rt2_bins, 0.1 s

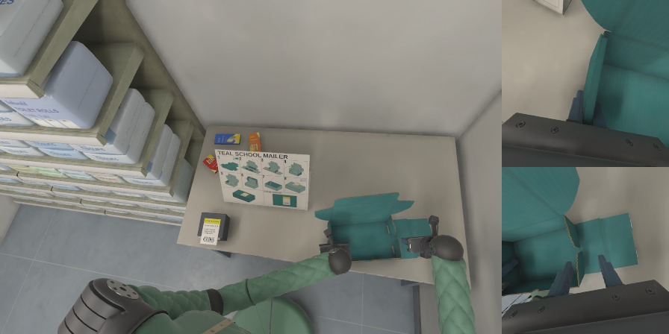R 698 -334 124, 21 27 -94, 56 -82 -12, 47. L 567 -82 25, 38 25 -89, 55 -83 0, 10. Base. Camera 324 -118 1325, 27 36 -89, 50 -84 -19

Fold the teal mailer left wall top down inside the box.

0 140 113 127 124 139 130 147 127 128 128 128 128 128 255 128 128 128
